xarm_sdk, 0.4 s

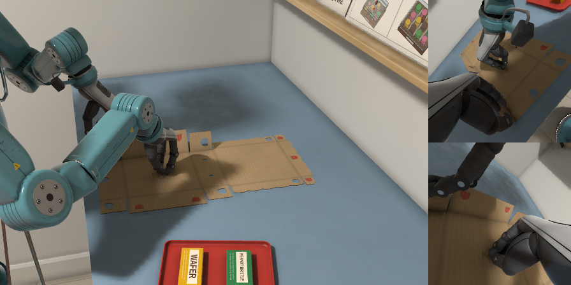R 464 -13 815, 0 0 -100, 71 71 0, 0, tips 13 41 121, 23 46 124, 3 49 124. L 336 65 874, -26 4 -96, -95 16 27, 21, tips 15 -29 124, 21 -65 126, 4 -64 125. Base. Camera 291 -1071 1475, 24 84 -48, 96 -27 0
right.set_servo_cartesian([463.9, -13.0, 814.8, -180.0, 0.3, 134.9])
right.set_gripper_position(0)
right.move_thumb(12.7, 41.2, 120.7)
right.move_index(23.0, 46.3, 124.3)
right.move_middle(3.5, 48.6, 124.3)
left.set_servo_cartesian([336.5, 65.3, 873.8, 164.5, -0.3, -99.5])
left.set_gripper_position(183)
left.move_thumb(15.3, -29.0, 124.3)
left.move_index(21.5, -65.1, 125.8)
left.move_middle(4.2, -64.3, 125.4)
base.move(0.0, 0.0, 0.0)

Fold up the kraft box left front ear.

right.set_servo_cartesian([462.0, -12.7, 809.5, -179.6, 0.1, 134.9])
right.move_thumb(13.0, 40.6, 120.9)
right.move_index(24.1, 51.3, 126.0)
right.move_middle(3.3, 50.3, 125.3)
left.set_servo_cartesian([369.8, 72.4, 881.0, 171.2, -0.1, -115.8])
left.set_gripper_position(187)
left.move_thumb(15.4, -28.9, 124.3)
left.move_index(21.5, -64.7, 125.8)
left.move_middle(4.2, -64.9, 125.1)
base.move(0.0, 0.1, 0.0)
